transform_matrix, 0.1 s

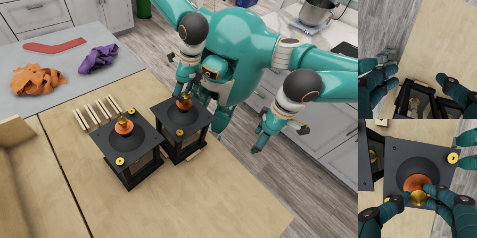R 422 5 299, 0 0 -100, -99 16 0, 18, tips 0 -18 145, 12 17 146, -12 17 146. L 422 277 267, 0 0 -100, 100 0 0, 59, tips 0 38 145, 12 -38 147, -12 -37 147. Base. Camera 827 197 770, -53 -27 -80, -53 85 7
right matrix: -0.165 -0.986 -0.003 0.422 -0.986 0.165 0.001 0.005 0.000 0.003 -1.000 0.299; gripper: 0.018; thumb: 0.000 -0.018 0.145; index: 0.012 0.017 0.146; middle: -0.012 0.017 0.146
left matrix: 0.003 1.000 0.003 0.422 1.000 -0.003 0.001 0.277 0.001 0.003 -1.000 0.267; gripper: 0.059; thumb: 0.000 0.038 0.145; index: 0.012 -0.038 0.147; middle: -0.012 -0.037 0.147
base: 0.000 0.000 0.000

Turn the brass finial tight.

right matrix: -0.622 -0.783 0.007 0.422 -0.783 0.622 0.001 0.004 -0.005 -0.004 -1.000 0.301; gripper: 0.003; thumb: 0.000 0.008 0.132; index: 0.012 -0.004 0.137; middle: -0.012 -0.003 0.138
left thumb: 0.000 0.039 0.145; index: 0.012 -0.039 0.146; middle: -0.012 -0.038 0.147
